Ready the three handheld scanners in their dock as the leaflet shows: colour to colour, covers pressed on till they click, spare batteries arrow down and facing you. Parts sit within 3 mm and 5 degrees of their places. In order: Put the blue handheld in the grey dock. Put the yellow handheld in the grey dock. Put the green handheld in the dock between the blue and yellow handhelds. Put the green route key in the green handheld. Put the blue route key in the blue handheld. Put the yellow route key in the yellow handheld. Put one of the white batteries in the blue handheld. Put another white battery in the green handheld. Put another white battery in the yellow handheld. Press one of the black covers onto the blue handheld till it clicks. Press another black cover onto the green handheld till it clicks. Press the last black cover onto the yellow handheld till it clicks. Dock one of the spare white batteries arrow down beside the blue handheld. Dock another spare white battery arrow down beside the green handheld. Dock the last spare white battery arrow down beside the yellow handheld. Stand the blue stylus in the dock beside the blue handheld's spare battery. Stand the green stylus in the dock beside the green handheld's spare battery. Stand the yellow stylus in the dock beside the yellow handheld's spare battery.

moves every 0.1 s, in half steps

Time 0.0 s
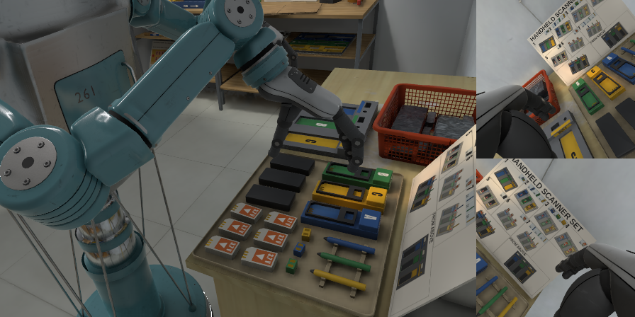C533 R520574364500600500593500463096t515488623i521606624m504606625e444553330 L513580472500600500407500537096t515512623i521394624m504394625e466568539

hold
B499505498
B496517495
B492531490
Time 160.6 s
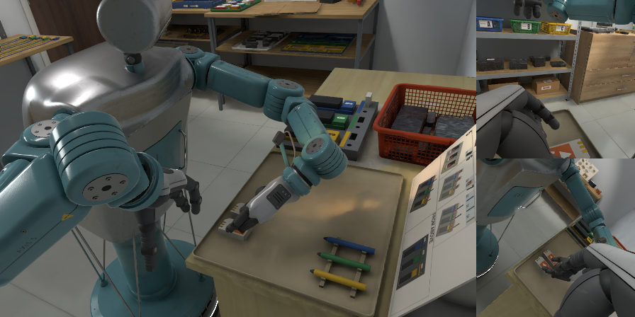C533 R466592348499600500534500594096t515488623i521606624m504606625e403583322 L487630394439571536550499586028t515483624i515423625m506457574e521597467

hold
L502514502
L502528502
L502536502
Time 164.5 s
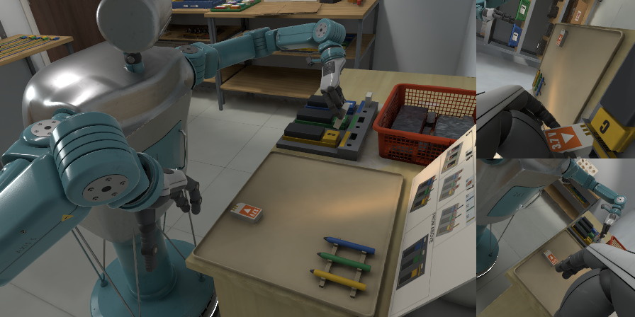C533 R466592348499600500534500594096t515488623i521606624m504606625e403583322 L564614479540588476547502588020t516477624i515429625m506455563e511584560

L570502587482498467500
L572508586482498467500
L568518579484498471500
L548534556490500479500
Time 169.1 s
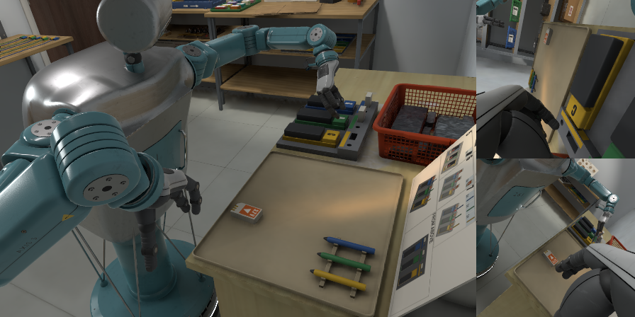C533 R466592348499600500534501594096t515488623i521606624m504606625e403583322 L562619488543587476549500587029t515484625i515423625m506456574e504583566

L442502421518502533500e556512452
L440504421518502533500
L442504421520502534500
L442504421520502534500
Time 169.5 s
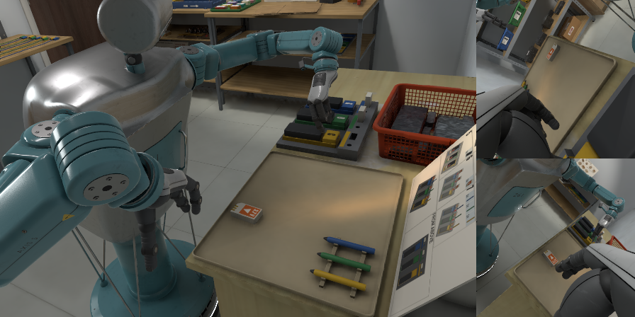C533 R466592348499600500534501594096t515488623i521606624m504606625e403583322 L549620472521597489550499587029t515484625i515423625m506456574e516586554

L442506421520502532500
L440506421518502531500
L440506421518500533500e542502419
L442506423520500534500e538500415
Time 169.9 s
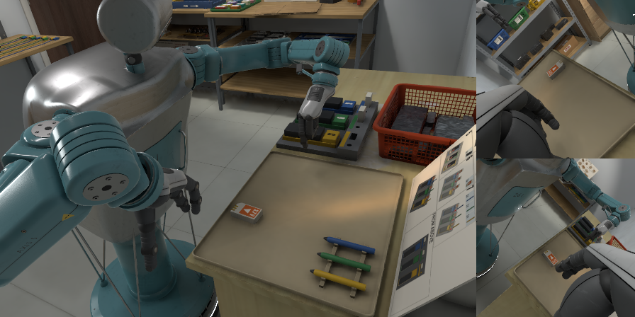C533 R466592348499600500534501594096t515488623i521606624m504606625e403583322 L535622456497600503551499586029t515484625i515423625m506456574e526588538

L442504421520502532500e533504410
L442508421518502531500e527510408
L442506421518502531500
L442508423518502531500
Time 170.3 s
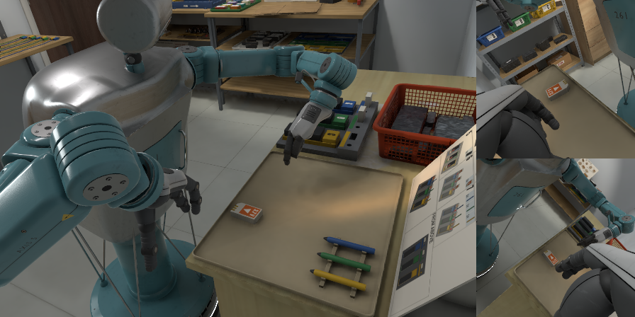C533 R466592348499600500534501594096t515488623i521606624m504606625e403583322 L523623442477596516552498585029t515484625i515423625m506456574e532589517

L442508421518502531500
L440510421518500531500
L440510423518500531500e493514405
L442512423518502531500
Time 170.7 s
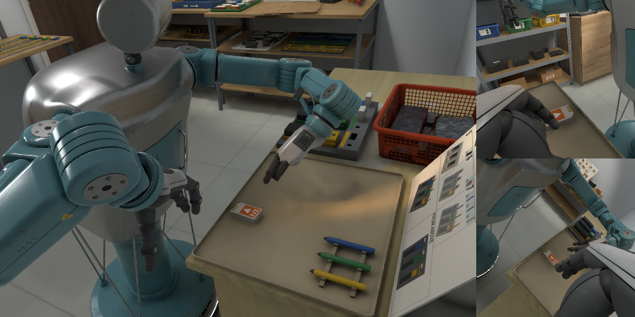C533 R466592348499600500534501594096t515488623i521606624m504606625e403583322 L508624423453583531554499584029t515484625i515423625m506456574e532593497

L442516423516502529500
L445526432512500523500
L456530447507500511500
L470524466
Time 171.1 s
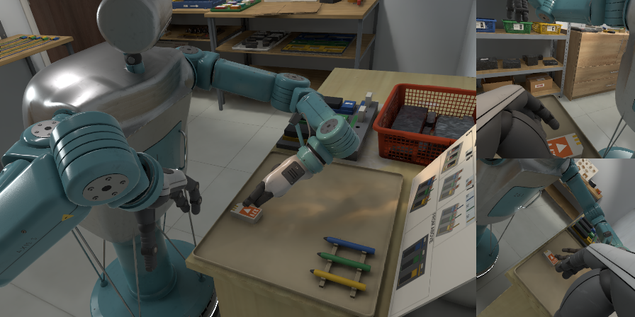C533 R466592348499600500534501594096t515488623i521606624m504606625e403583322 L496628409441570539555500583029t515484625i515423625m506456574e527599479

L487512483
L496504496
hold
hold
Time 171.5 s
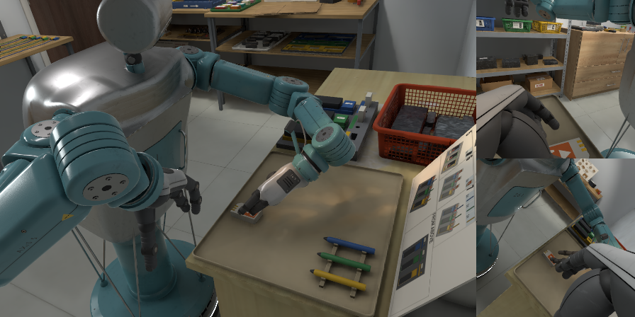C533 R466592348499600500534500594096t515488623i521606624m504606625e403583322 L494630407441571539555499584029t515484625i515423625m506456574e526599477

L502514502
L502526502498498500500
L502534502e500510504
L500532500t500497500i500502500
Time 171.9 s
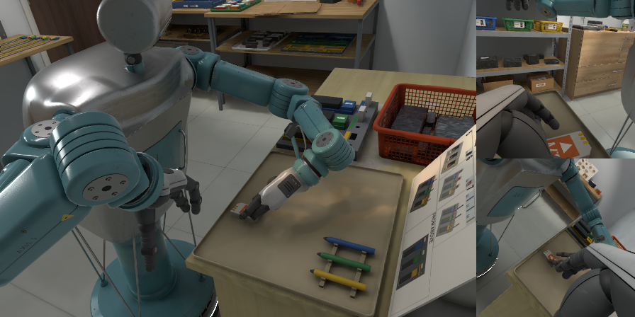C533 R466592348499600500534500594096t515488623i521606624m504606625e403583322 L495635408441571538554500584029t515484625i515423625m506456574e526601478

L500524500t500495500i500504500
L500514500t500495500i500504500
Lt500495500i500504500
Lt500495500i500504500
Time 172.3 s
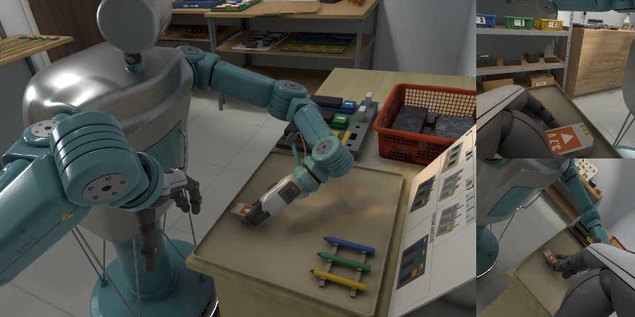C533 R466592348499600500534500594096t515488623i521606624m504606625e403583322 L495638408441571538554500584022t516479625i515427625m506456574e525603478

Li500504500
Lt499498499i500501500
Lt500493498i501506499m500500499
Lt500488497i501511498m500500497
hold
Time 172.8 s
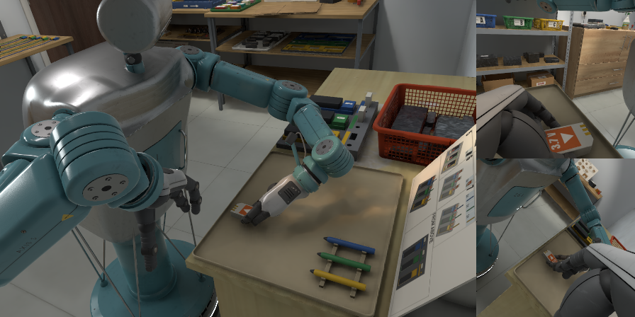C533 R466592348499600500534500594096t515488623i521606624m504606625e403583322 L495638408441571538554500584020t515477624i515428625m506456573e525603478

Lt500495499i500506499m500500497
L500496500i501506499m500500497
L500474500m500500497
L504448502t501494499m500500497
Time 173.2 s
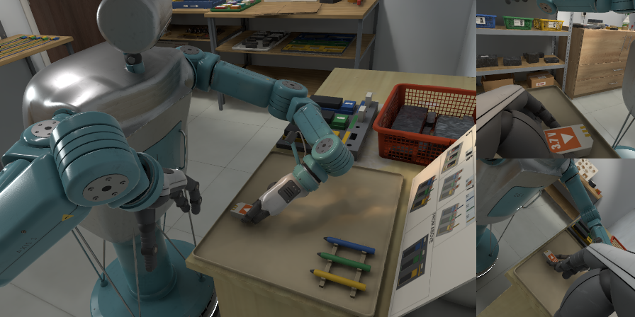C533 R466592348499600500534500594096t515488623i521606624m504606625e403583322 L495637408441571538554500584020t515477624i515429625m506456569e526602478

L519436517495500492500
L537440537489500483500t501493499m500500497
L552456552486498475500t501491498i501508498m500500497
L558472558482498469500t501490498i501510498m500500497e526464580
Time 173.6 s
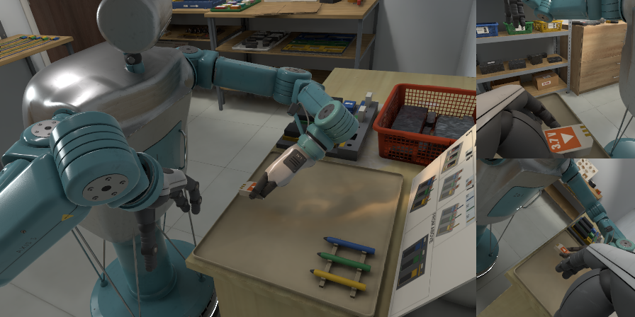C533 R466592348499600500534500594096t515488623i521606624m504606625e403583322 L502625414449580532554500584020t515477624i515429625m506456565e530595487

L558482560480498466500t501488498i501512498m500499498e520466584
L560484561480498468500t501487497i501513497m500499498e514474585
L560482561480498468500t502485497i502515497e508478585
L560484561480498466500e502482584
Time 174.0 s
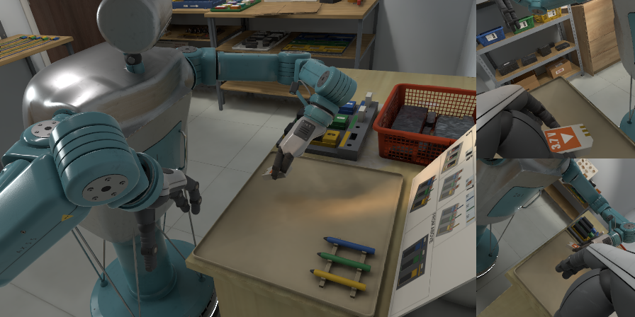C533 R466592348499600500534500594096t515488623i521606624m504606625e403583322 L514622425467592520552500585020t515477624i515429625m506455563e534589506

L558484560480500466500e494484584
L558484560480500466500
L560486561480498466500
L560488561480498468500
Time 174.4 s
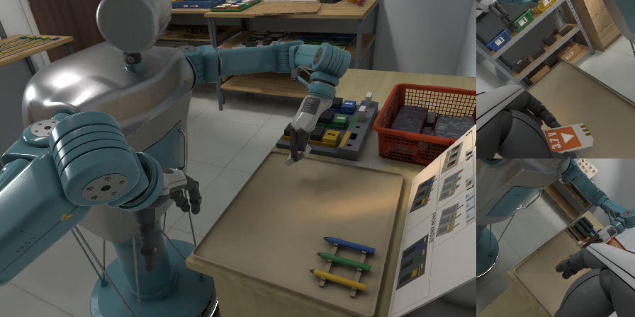C533 R466592348499600500534500594096t515488623i521606624m504606625e403583322 L529618439495600503551500586020t516477624i516429625m506455563e531586524

L560488561480498468500
L558488560480498466500
L558492560480498466500
L560496563480498466500e458496579
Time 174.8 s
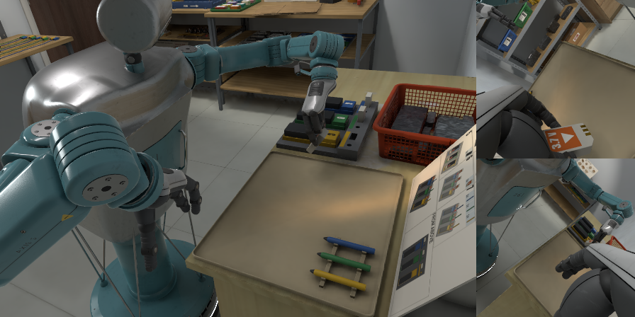C533 R466592348499600500534500594096t515488623i521606624m504606625e403583322 L543616451519597488549501587020t516477624i516429625m506455563e525587541

L560498563480498466500
L560498561480498466500
L560500561480498466500
L560502561480498466500
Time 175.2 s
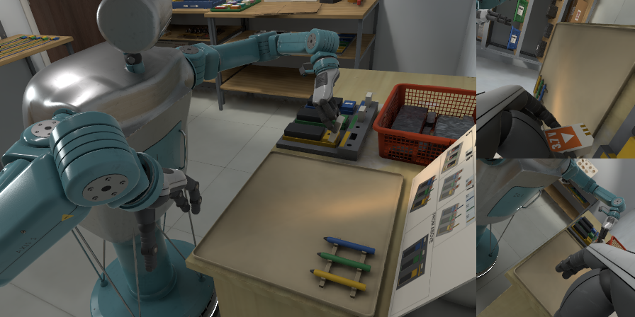C533 R466592348499600500534500594096t515488623i521606624m504606625e403583322 L555615462540589476549501587020t516477624i516429625m506455563e515586555

L560504561480498466500
L558510556480498468500
L545526543486498477500
L528540528493498487500
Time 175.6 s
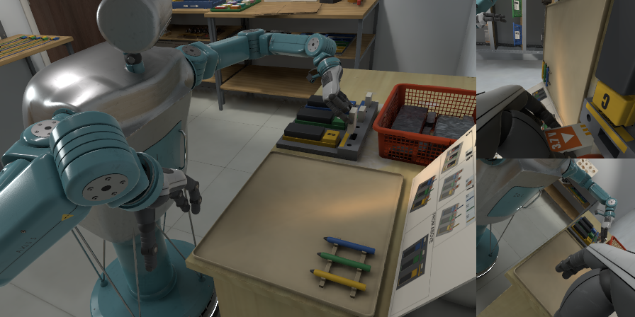C533 R466592348499600500534500594096t515488623i521606624m504606625e403583322 L569618475560572465548503588020t516477624i516429625m506455563e506586564

L513530513
hold
hold
hold
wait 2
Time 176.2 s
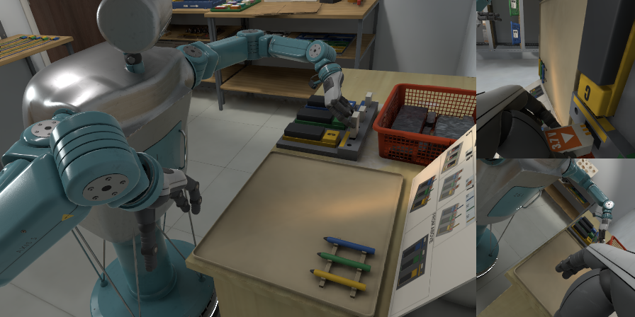C533 R466592348499600500534500594096t515488623i521606624m504606625e403583322 L571621477562570465547503588020t516477624i516429625m506455563e505586565

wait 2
L498500498
L498502498502502500500
L498506500
L500508502
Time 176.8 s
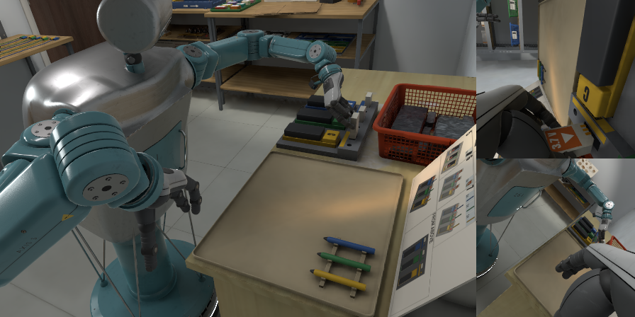C533 R466592348499600500534500594096t515488623i521606624m504606625e403583322 L570622476561571465548502588020t516477624i516429625m506455563e506587564

L498510500
L500512500
L500512500500502500500
L500510500
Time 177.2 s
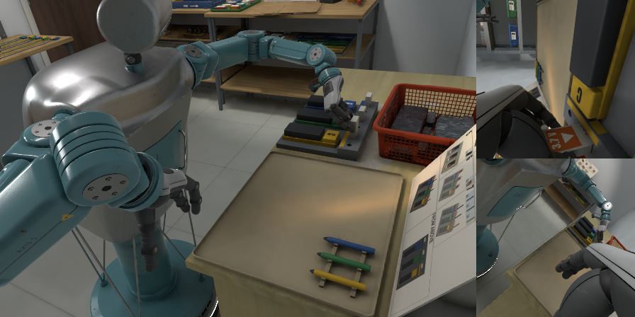C533 R466592348499600500534500594096t515488623i521606624m504606625e403583322 L570625476561571464549502587020t516477624i516429625m506455563e506587564

L500510500
L500512500
L500512500
L500512500
